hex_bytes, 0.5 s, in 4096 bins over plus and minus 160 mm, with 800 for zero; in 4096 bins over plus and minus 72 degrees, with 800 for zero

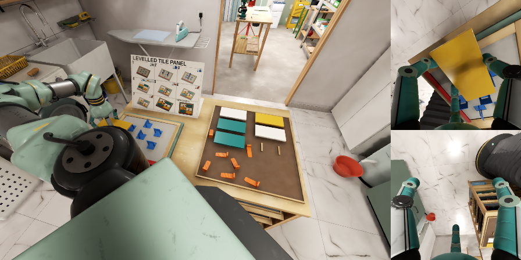R 555 376 -231, 0 100 0, -65 0 76, 142, tips 0 -82 147, 71 41 147, -71 41 147. L -427 566 498, -8 99 -6, 24 7 97, 82, tips 0 62 146, 37 -23 146, -35 -24 146. Base. Head 50 50. Camera 644, 0 77 64, 100 0 0

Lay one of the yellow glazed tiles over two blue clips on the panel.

7FB7FF8028008008000008008008008008008008008008007F28228E47C08047FB86E800800800800800800800800800800800800800800
